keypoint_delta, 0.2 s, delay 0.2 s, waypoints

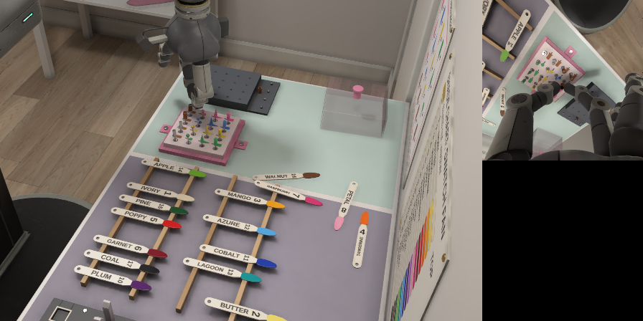R -72 649 888, -1 100 3, -37 -3 93, 5, tips 0 -17 176, 30 115 165, 0 12 178, -30 118 163. Base. Camera 739, 2 68 73, 100 -3 0

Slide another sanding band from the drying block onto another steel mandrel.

R481501480498500505503500495t500502499i500500500m500497499r500502499
